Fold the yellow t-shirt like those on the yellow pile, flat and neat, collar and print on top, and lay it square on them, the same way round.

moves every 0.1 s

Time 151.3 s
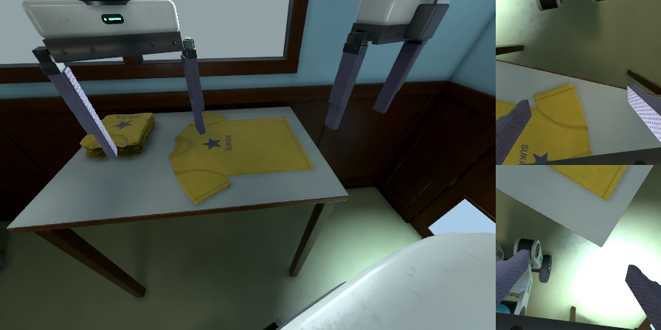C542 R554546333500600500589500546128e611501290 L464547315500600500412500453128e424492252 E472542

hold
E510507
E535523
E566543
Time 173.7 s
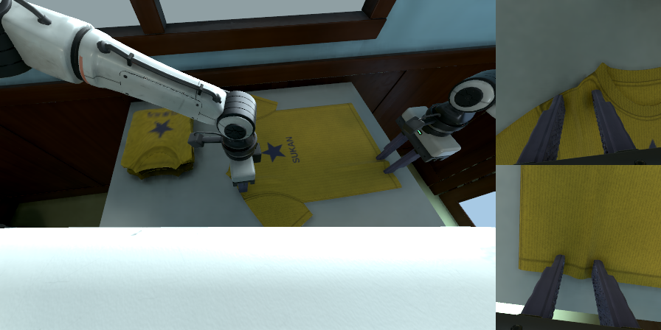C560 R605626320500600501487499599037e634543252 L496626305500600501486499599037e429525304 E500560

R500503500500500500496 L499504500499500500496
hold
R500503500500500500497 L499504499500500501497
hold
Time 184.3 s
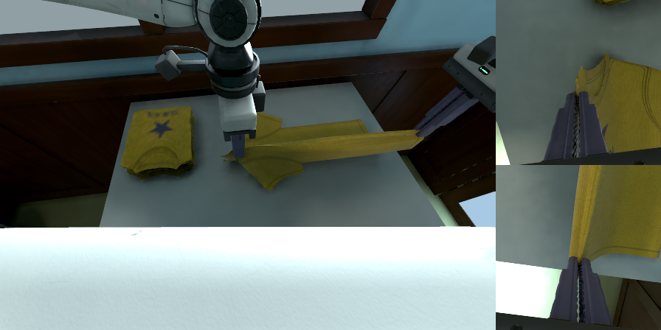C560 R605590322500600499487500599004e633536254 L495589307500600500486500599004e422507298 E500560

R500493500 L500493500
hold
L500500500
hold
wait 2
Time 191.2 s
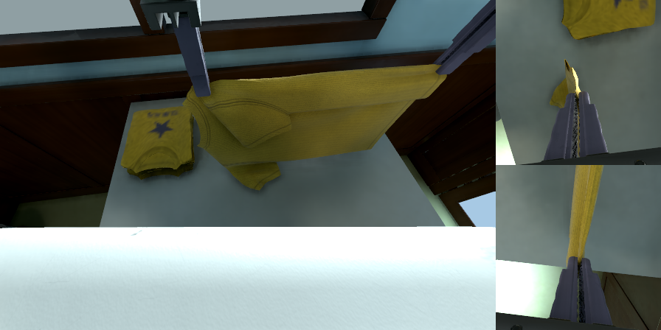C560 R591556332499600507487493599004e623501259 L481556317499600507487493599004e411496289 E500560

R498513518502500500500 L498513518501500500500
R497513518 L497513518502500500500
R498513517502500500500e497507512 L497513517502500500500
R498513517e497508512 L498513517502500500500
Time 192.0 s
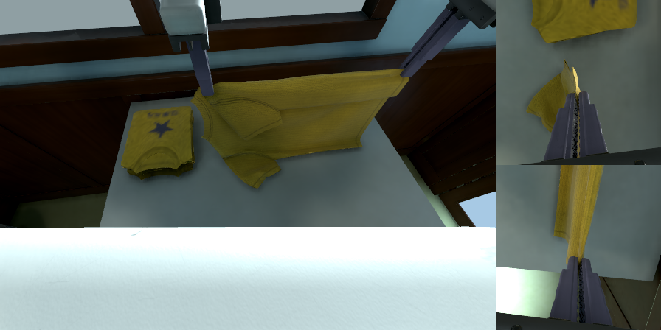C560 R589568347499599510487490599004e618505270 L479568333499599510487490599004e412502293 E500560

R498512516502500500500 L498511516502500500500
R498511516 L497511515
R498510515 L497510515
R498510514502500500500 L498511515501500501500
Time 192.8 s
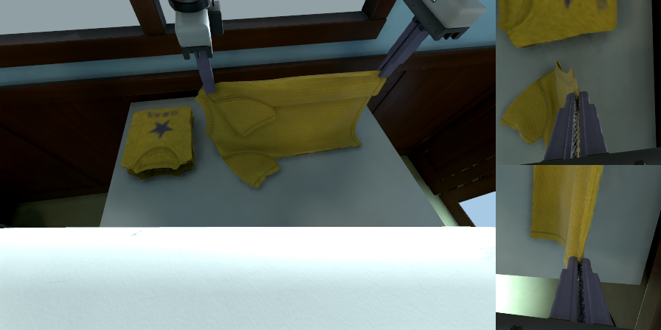C560 R587577360498599513487486598004e612508279 L477577345498599513487487598004e415508296 E500560

R499507511 L498508511502500500500
R499507511 L499507510
R499506510501500500500 L499506509501500500500
R499506508 L499505508
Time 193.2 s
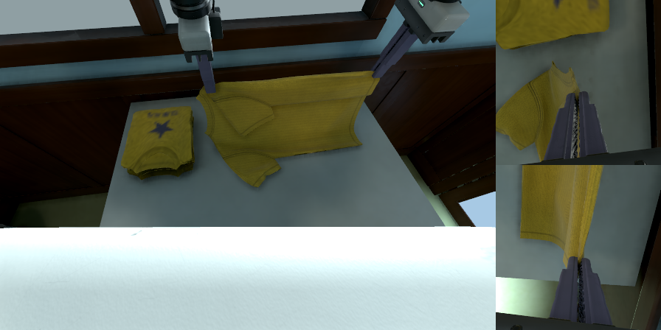C560 R586580364498599514487485598004e610510282 L477580350498599515487485598004e416510298 E500560

L499503505
hold
R500499500501500500500 L500500500501500500500
hold
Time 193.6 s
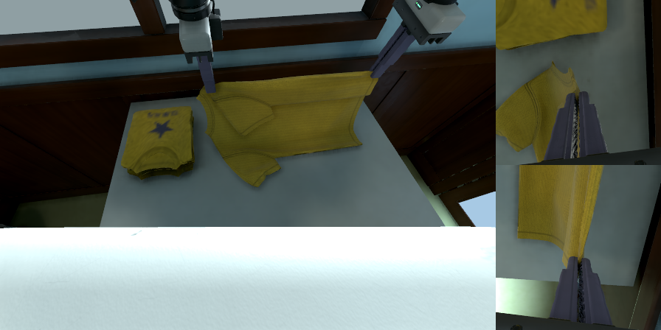C560 R586581365498599515486484598004e609511283 L477581351498599515487484598004e416511298 E500560

hold
hold
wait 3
R501502497 L500500496
R502503494500501499500 L501501493500499500500
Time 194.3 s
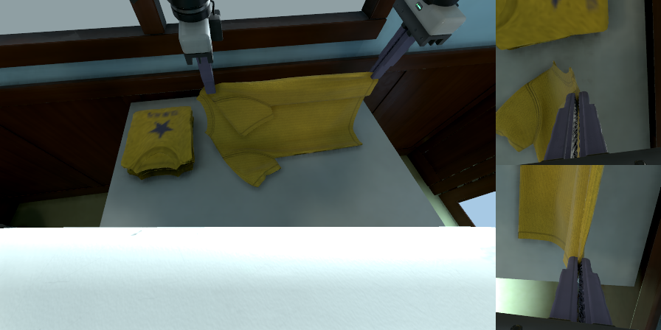C560 R587581364498599515487485598004e610511282 L477581349498599516487484598004e415511298 E500560

R502503492501501499500 L501502491501499501500
R502503491501500500500 L501503490e497495497
R502503490501500501500 L501504490501500500500
R501504490502500501500 L501504490501500500500
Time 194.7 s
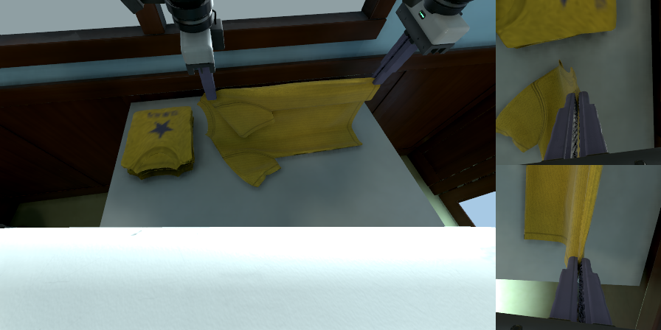C560 R587583360498598517487483598004e614511279 L477582345498598517487483598004e414510297 E500560

R502505490 L501505489501500500500
R502505489501500500500 L502505488501500500500
R501505488502500500500 L502506488502500501500
R501506488502500500500 L501506488502500501500
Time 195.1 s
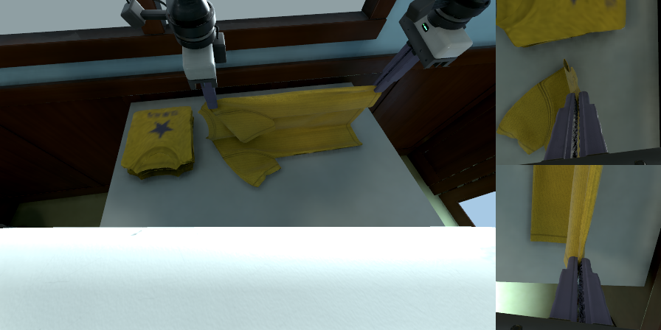C560 R588585355498598520487480597004e619512274 L478585340497598520487480597004e412510296 E500560

R502507488502500500500 L501506488502500500500
R502507489502500500500e511509489 L502507489
R501508489502500501500 L502508488501500500500
R502510488502500501500 L502509488502500501500
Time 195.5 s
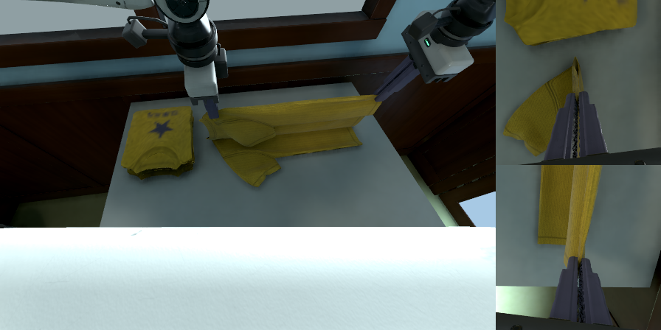C560 R589589350497597523487477596004e623515268 L479588335497597523487477596004e411510296 E500560

R502510488502500500500 L501510488503500501500
R502511489502500500500 L501512488502500500500e499498499
R501512489502500500500 L501513488502500500500e500499500
R501513489502500501500 L502512488502500500500
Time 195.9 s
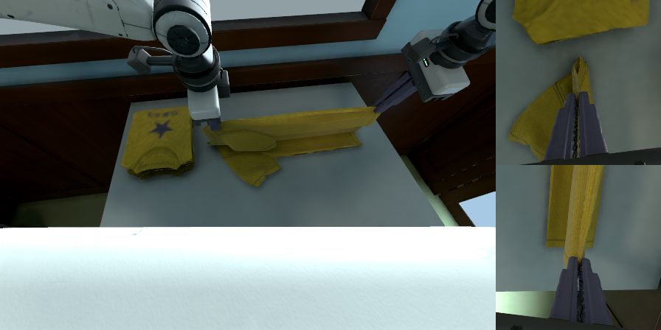C560 R589594345497596526488473596004e627518263 L480594329497596526487473595004e411510295 E500560

R502513489502500501500 L502513488502500500500
R502514489502500500500 L502514489502500501500
R501514489503500500500e508513487 L501514489502500501500
R502514489503500500500e509515485 L501514489503500500500
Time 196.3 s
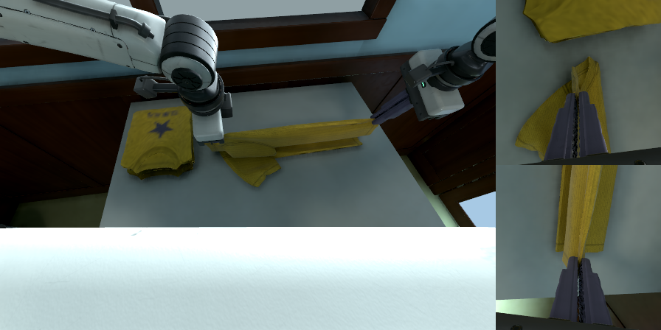C560 R590600340497595530488470595004e631522258 L480599325496595530487470594004e412511297 E500560

R502513489503500501500 L502514488503500500500
R501513490 L502513488502500500500
R502514489502500500500 L501513488502500501500
R502513488503500500500 L501513488502500501500
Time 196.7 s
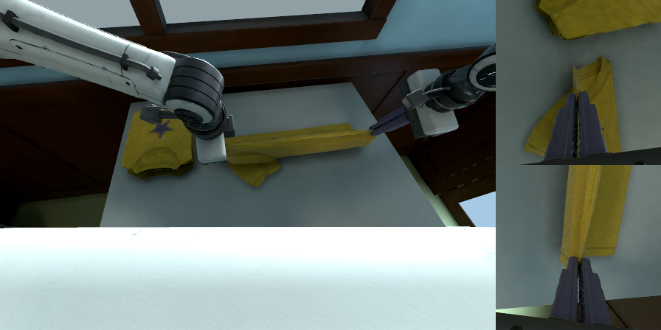C560 R591606335496594534488466593004e634527252 L481606319495594534487466593004e414514298 E500560

R502512488 L502512488502500500500
R501512489502500501500 L502512488502500500500
R502512489502500500500 L501512488502500500500
R502512488503500500500 L501512488502500500500
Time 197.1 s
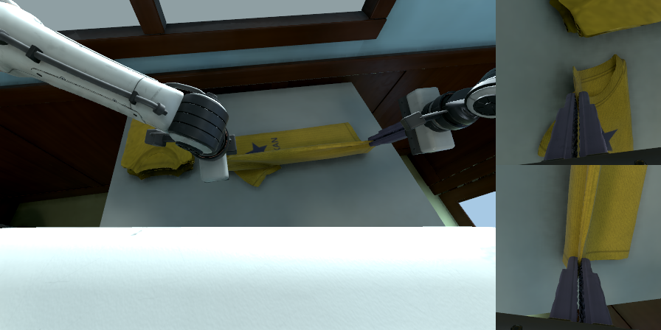C560 R591611330496593537488463592004e636531246 L482611314495593537487463592004e417517300 E500560

R502511489 L501511488502500501500e512503504
R502511489502500500500 L501511488502500501500
R502511489502500500500 L502510489502500500500
R501510489 L502510489502500500500
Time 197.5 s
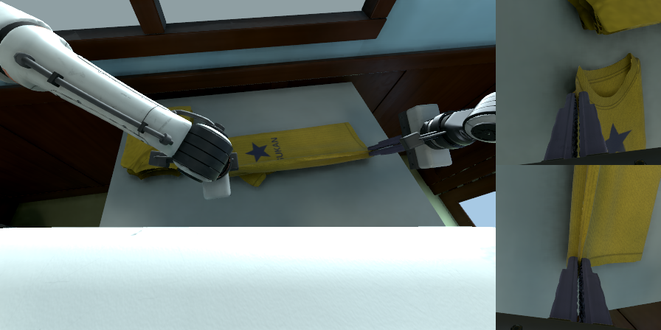C560 R592616325495592540488460591004e637534240 L482616309495592540487460591004e421519302 E500560

R501508489501500501500 L501509489
R502508489501500501500 L501508488501500501500
R502508489502500500500 L501507489
R501507490 L502507489501500500500
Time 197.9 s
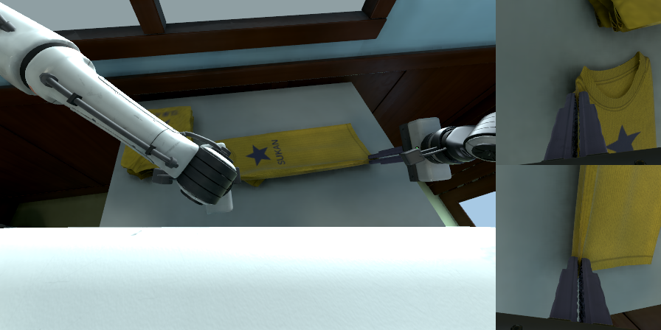C560 R593620320495591542488458590004e638536234 L483619304494591541488458590004e426522303 E500560

R501506490501500500500 L501507489501500500500
R502506490 L501506490501500500500
R502506491 L501505491
R501505492501500500500 L501505491
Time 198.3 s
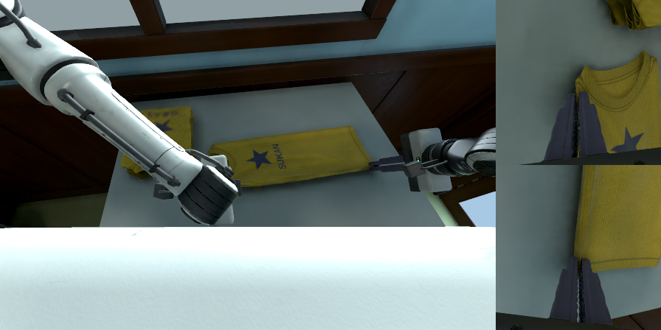C560 R593622316495590542488457590004e638537230 L484622299494590542487457590004e429526304 E500560

R501504493 L501505492501500500500
R501504493 L501504493
hold
hold
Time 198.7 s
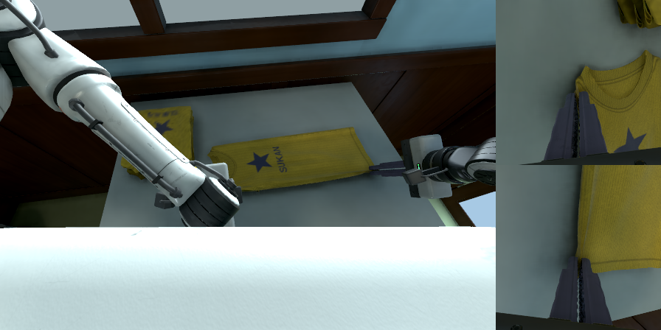C560 R593623314495590543488457589004e638538227 L484623297494590543487457589004e432528305 E500560

L500500500
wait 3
R501500498 L500500498
R501501497 L500501496
R501501497 L501501495
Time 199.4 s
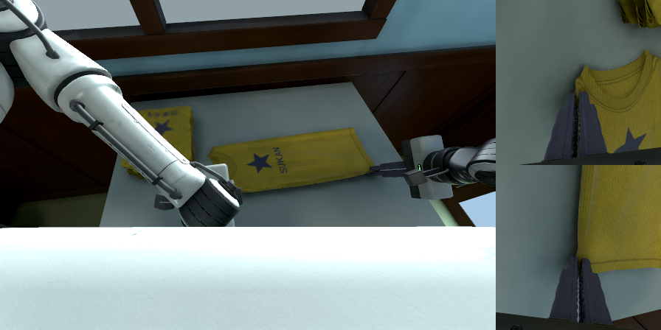C560 R594623313495590543488457589004e638538226 L484623296495590543487457589004e433528305 E500560

R500501497 L500501495500500501500
R500501496e501498496 L500501495
R501501496e501498495 L501501495
R501500497e501499495 L501501495500501500500
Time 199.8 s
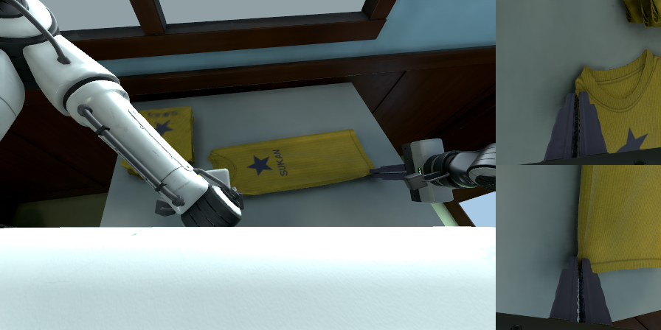C560 R594624312495590543488457589004e638538225 L484624294494590543488456589004e435529305 E500560

R501500498500499501500e500500496 L500501496
R500500499
L500500499
hold
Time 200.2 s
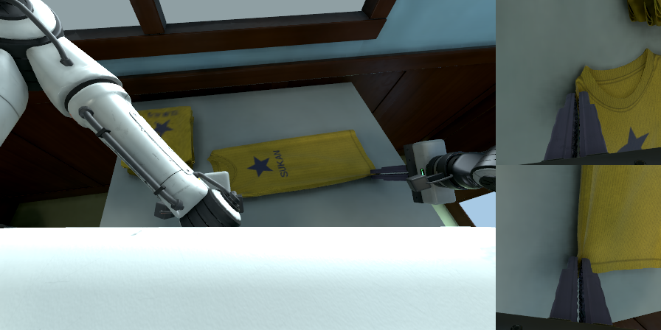C560 R594624311493590543488457589004e638538223 L484624293494590543489456589004e435530305 E500560

hold
R500500502500501499510 L499499501500499500510
R500499504501501499516 L499498503500499500516
R499498504 L499498504
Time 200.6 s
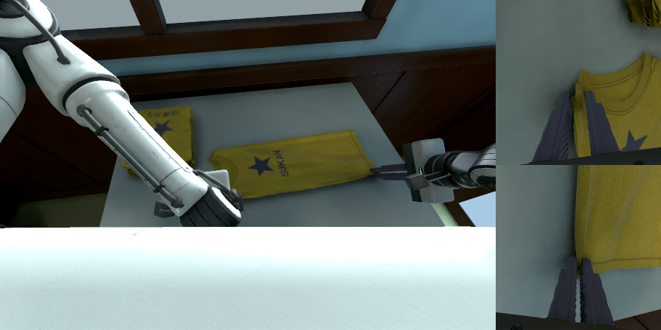C560 R594624312495590543488456589015e638538224 L484624294494590543488457589020e435529305 E500560

R499498503 L500498503
R500498502 L500499502
hold
R500500498499500500500 L501500499
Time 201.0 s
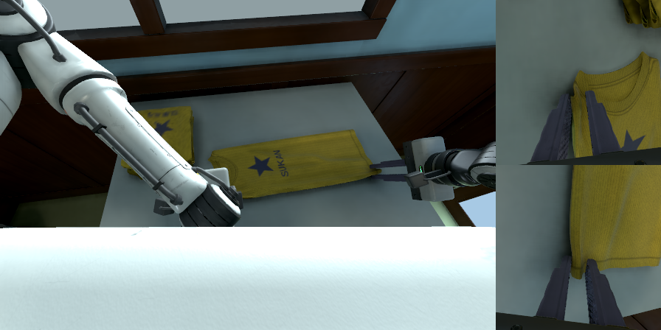C560 R594623313495590543488456589020e638538225 L484623294494590543488457589020e434529305 E500560

R500500496 L501499496499500500500
R501499494498500499500 L501498493498500500500
R501498491497500499500 L501498492497500500500
R501496491497500500500 L501497491497500499500
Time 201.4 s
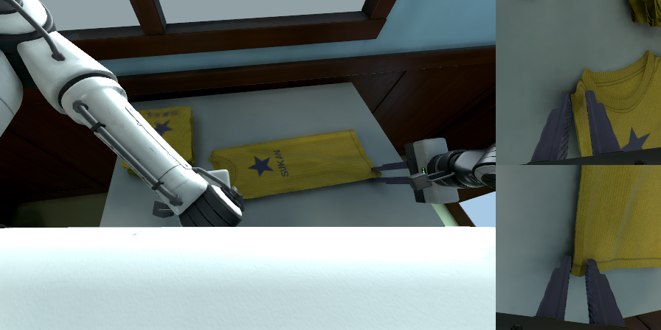C560 R594622309495591540488459591020e638538224 L485622291494591540488460591020e434529305 E500560

R501495491496500500500 L501496491496500499500
R501493492495500499500 L501493492496500499500
R501491494495500499503 L501490494495500499503
R501486496493500499500 L500486496493500500500e487485497
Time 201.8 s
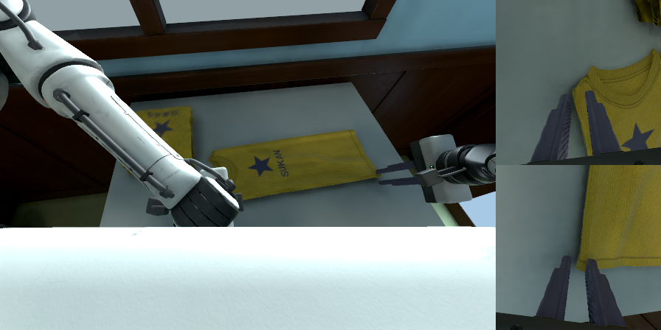C560 R594619306496594533488466593021e638538223 L485619288495594533487466593020e431527305 E500560

R501481498492500499508 L500482497491500499508
R500478500491500499500 L500477500491500499500
R499475502489500499508 L500475502490500499508
R499474505488500498500 L500475505488500498500
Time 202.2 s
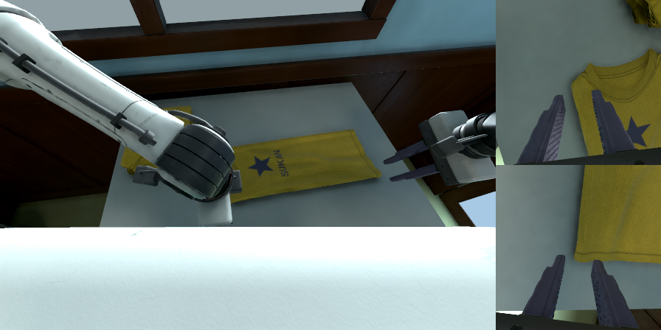C560 R594608307498598519487481597036e638536230 L485608288497598519487481597036e422519302 E500560

R499475508488500498508 L499475508488500498508
R499478509489500498500 L499478509489500498500
R499483507491500499500 L499483508491500499500
R499491504495500499500 L499491504495500500500
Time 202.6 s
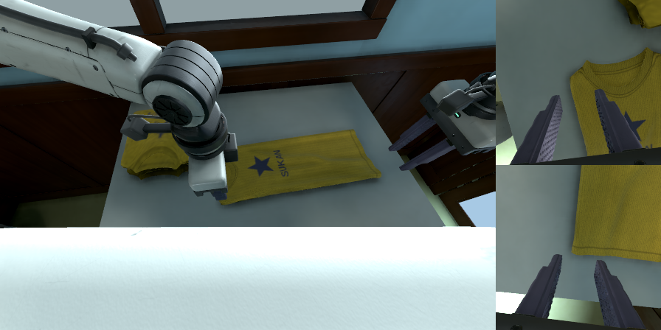C560 R594599310500600504487496599044e636531244 L485599292500600503487497599044e412517298 E500560

R500497502 L500497501
L500500500500500500500
R501500500500500500500
R500501500
hold
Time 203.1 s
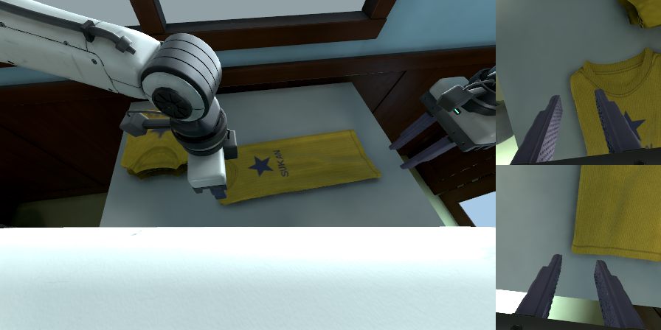C560 R594599310500600503487497599044e636531245 L485599292500600503487497599044e412517298 E500560

hold
B500500494
B500500480
B500500463
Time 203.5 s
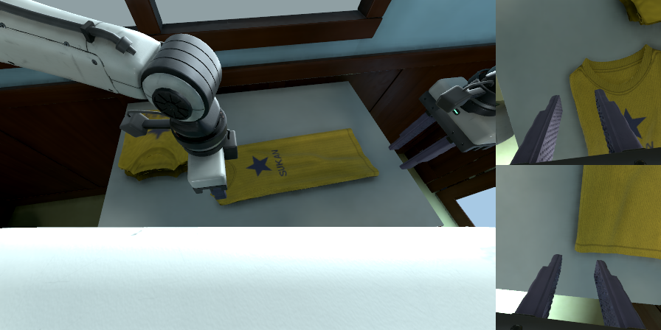C560 R594599310500600503487497599044e636531245 L485599292500600503487497599044e412517298 E500560

R501500499 B500500453
L501500500 B500500453
B500500464
B500500482
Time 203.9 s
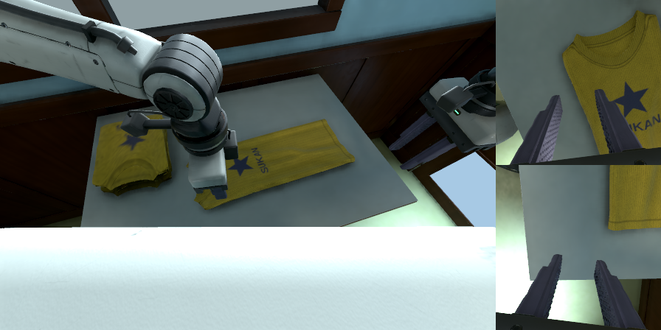C560 R594599310500600504487497599044e636531245 L485599292499600503487497599044e412517298 E500560

R499500501 L499500500
hold
hold
hold
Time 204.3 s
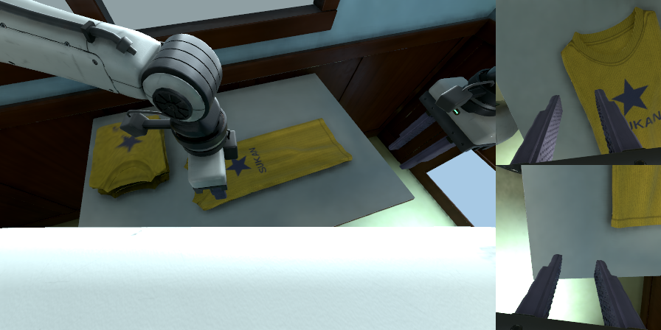C560 R594599310500600503487497599044e636531245 L485599292500600503487497599044e412517298 E500560

R494499500500504500500 L502499505500504500500
R487498500500507500500 L505499510500507500500
R482499500500509500500 L507499512500509500500
R481500499500510500503 L507499513500510500500
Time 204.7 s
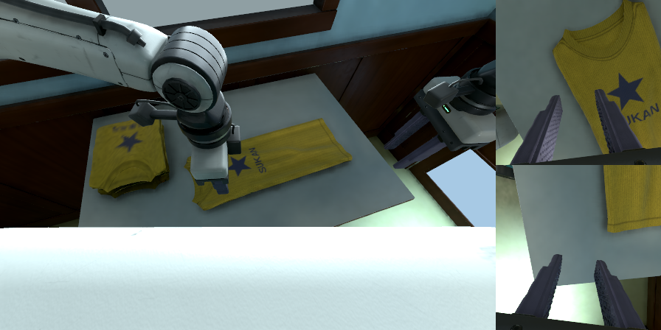C560 R589599310501600503496497600044e635530249 L486599295500600503496497600044e413518299 E500560

R479501499500512501500 L508500515500512500500
R477501499499513501500 L509501517500513500503
R475502500499513500500 L509502518500514500500
R474503500500514500500 L509503519500514500500
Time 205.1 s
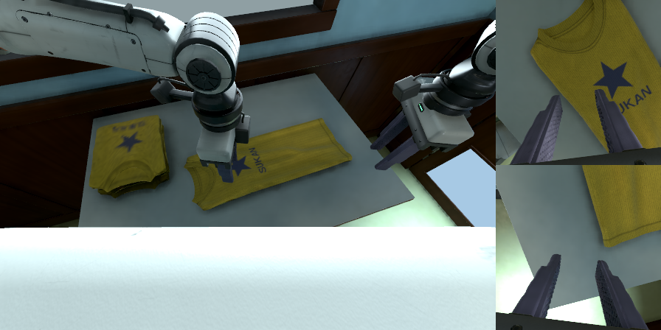C560 R579599310501600503515497599047e632529256 L490599302500600502516498599044e416520300 E500560

R473503499500515501500 L510504520500515500500
R472504499500515501500e489493521 L511504521500515500500
R471505500500516501500 L511505521500516500500
R470505500500517501500 L511506522500516500500
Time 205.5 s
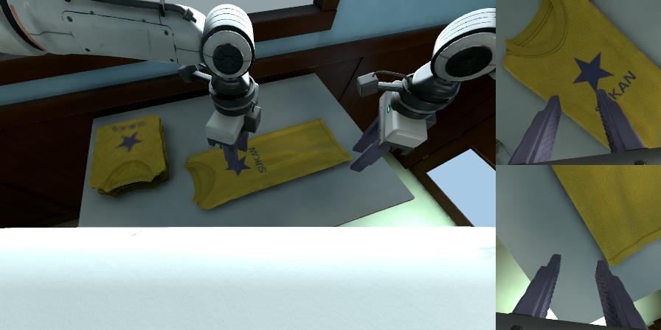C560 R566601310501600503538497592047e627526266 L495601312500600501539499592047e421523302 E500560

R470507499499517501500 L511507522501516500500e514505504
R470507499499516501503 L511507522501517500500e512503503
R470508499500516501500 L511508522500517499500
R470508500500517501500 L511508522500516500503
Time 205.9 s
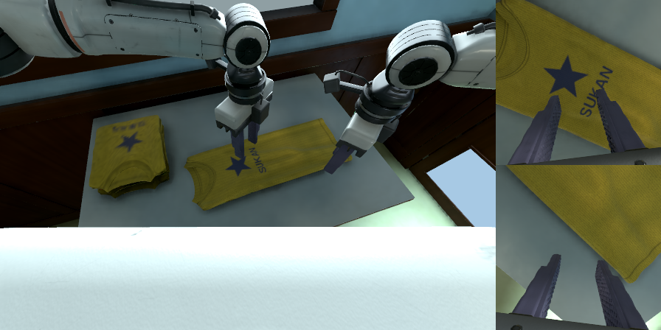C560 R553604309501600501561498580047e620526277 L500604321500600501561499579047e427526304 E500560

R471509500500516501500 L511509521500516500500
R472509499500516501500 L511509521501516500500
R472509499499515500500 L511510520501515499500
R473510500499514500500 L510510519500515499500
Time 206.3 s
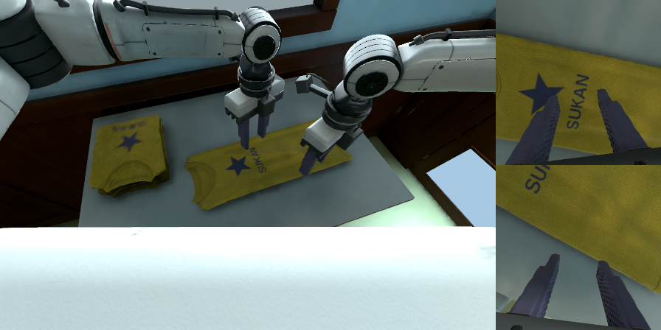C560 R540608309501600500578499562050e610527287 L505608331500600500578500562050e435530305 E500560

R475510500500514501500e479503516 L509510519500514500500
R477510499500513501500e480502514 L509510517501513500500
R479510499500512501500 L508510515501512500500
R480510500500511501503 L507510515500511500500
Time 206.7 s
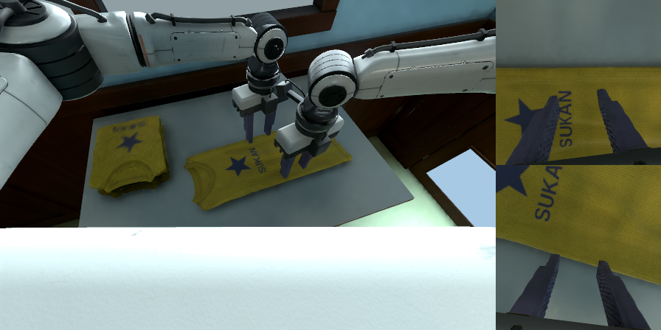C560 R530613309501600500589499545050e601529294 L509613338500600500589500545050e442534306 E500560

R482509500500509501500 L507509514500509500500
R485508499500508501500 L506508511501508500500
R491505500 L503504506
hold
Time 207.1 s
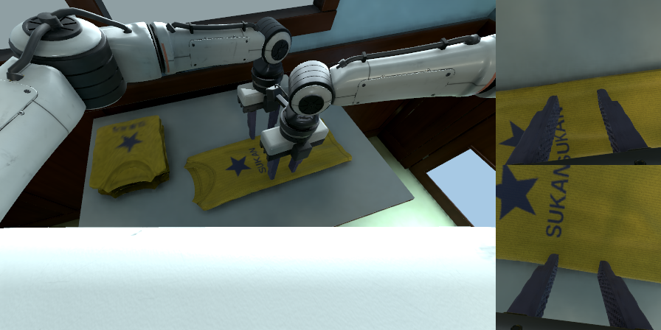C560 R523617309500600500594500534053e596531297 L511617343500600500594501534050e447537305 E500560

R500500500500500500500
L500500500
hold
hold
R500503500 L501503500
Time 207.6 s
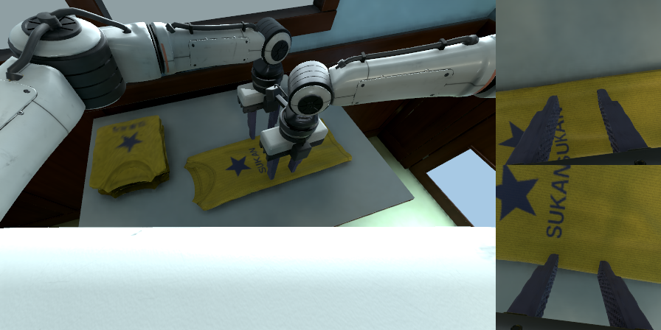C560 R523617309500600500594500534053e595531297 L511617343500600500594500535050e447537305 E500560

R501506500 L501506500
R501508500 L501509500500501500500
R500508500501501500500 L501509500
R500509499 L501509500
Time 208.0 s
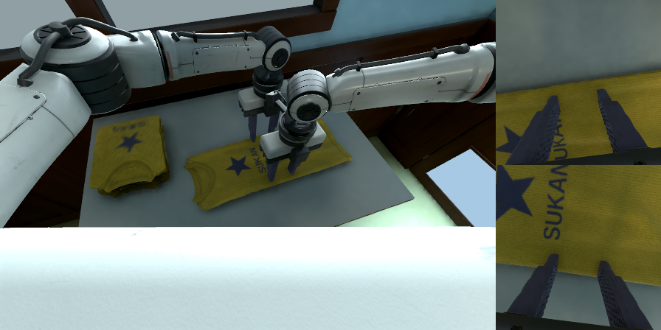C560 R524620309500600500594500534053e595533297 L512620343500600500594500534050e448539305 E500560

R501510499 L500509500
R501509499 L500509500500500499500
R500506500 L501507500
R500503501500500500497 L500504500
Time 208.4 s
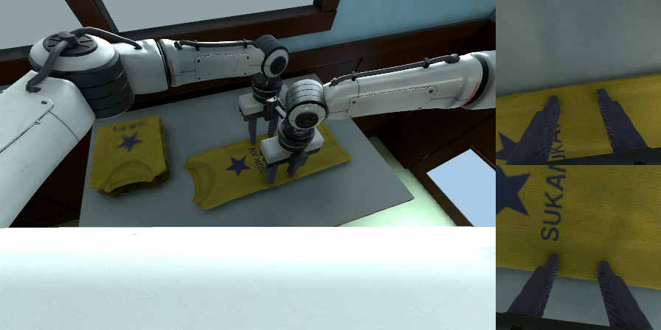C560 R524624309500600500594500534053e595535297 L512624343501600500594499534050e448541305 E500560

hold
hold
R500500500500500500496
hold
R500500500500500500503
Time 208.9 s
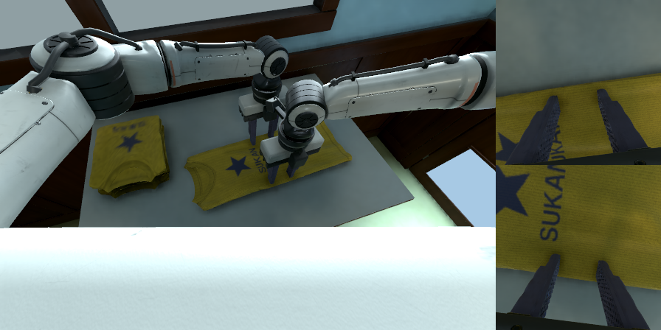C560 R524624309500600500594500534049e595535297 L512624343501600500594499534050e448542305 E500560

hold
hold
L500501500
R500501500 L500502500
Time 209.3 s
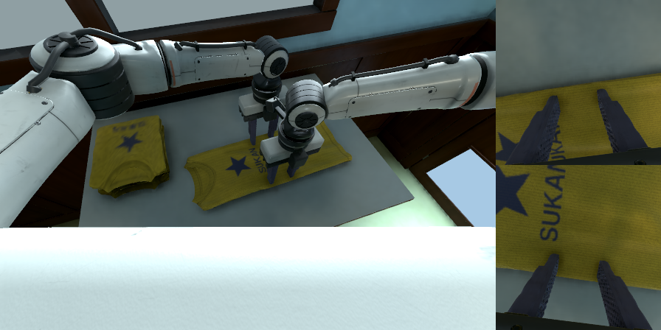C560 R524624309500600500594500534052e595535297 L512624343501600500594499534050e448542305 E500560

R500502500 L500503500
L500503500
R500501499 L500503500
R500502499 L500503500
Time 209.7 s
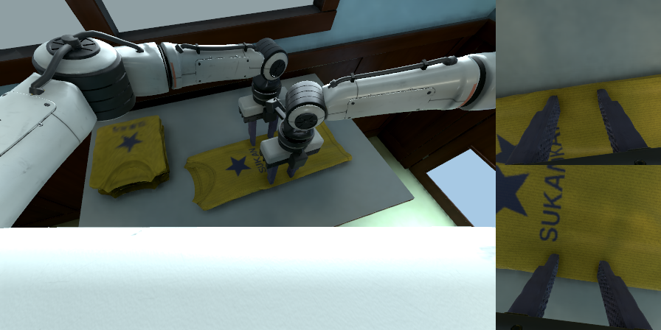C560 R524624309500600500594500534052e595536297 L512625343501600500594499534050e448542305 E500560

R500502500 L500503500
L500504499
R500501500 L500505499
R500502500
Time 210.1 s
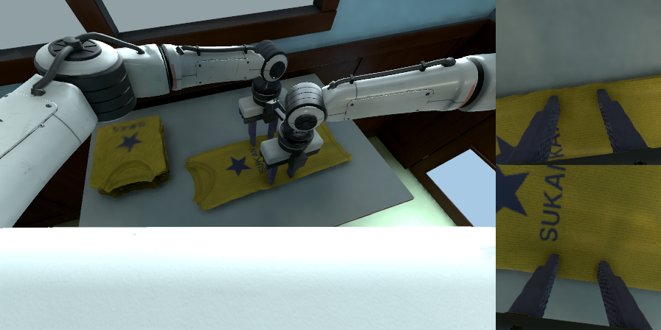C560 R524625309500600500594500534052e595536297 L512626343501600500594499534050e448543305 E500560

R500502500
R500502500
R500502500
R500502501
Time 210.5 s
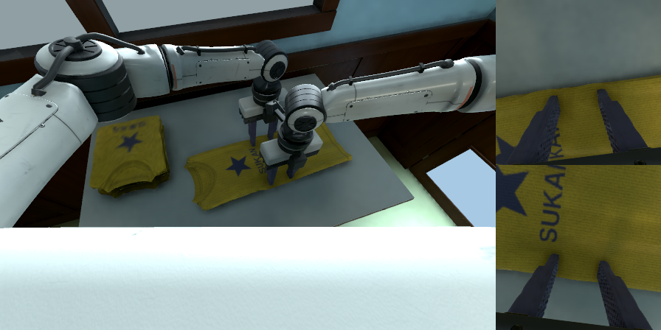C560 R524626309500600500594500534051e595537297 L512626343500600500594499534050e448543305 E500560

R500502501500500500496 L500504500499501500497
R500502500
hold
R500503500 L500504499500500500500
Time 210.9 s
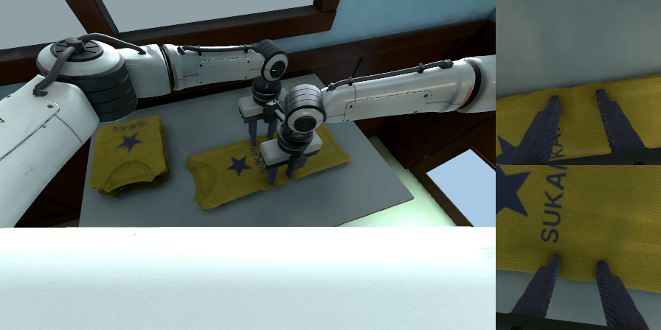C560 R524626309500600501594500534048e595537297 L512626343500600500594500533048e449543305 E500560

R501503500500500500495 L500504499500500500495
hold
R501503500500500500497 L500504500500500500497
hold
